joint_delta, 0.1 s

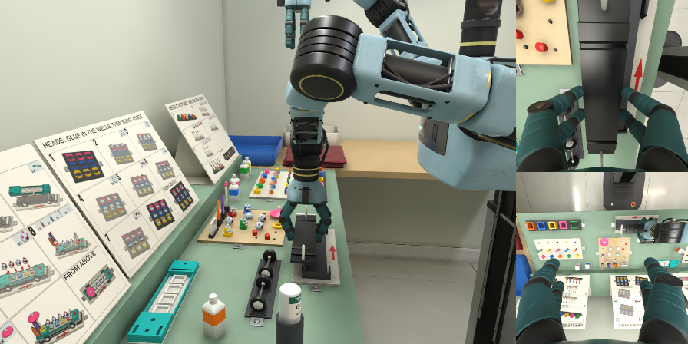R joints -21 144 52 80 139 -110 -56, 411 -237 498, 0 0 -100, 0 100 0, 112, tips 19 -66 131, 19 66 131, -19 66 131, -19 -66 131. L joints 108 10 -124 107 -79 56 -90, 373 3 66, 0 0 -100, -100 -2 0, 47, tips 19 32 131, 19 -31 131, -19 -31 131, -19 32 131. Torso joints 673. Base. Camera 345 814 450, 16 -95 -28, -99 -16 -1

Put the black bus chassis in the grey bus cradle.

L482456500506478483559485t500492499i500514497m500514497r500485496 B500500500
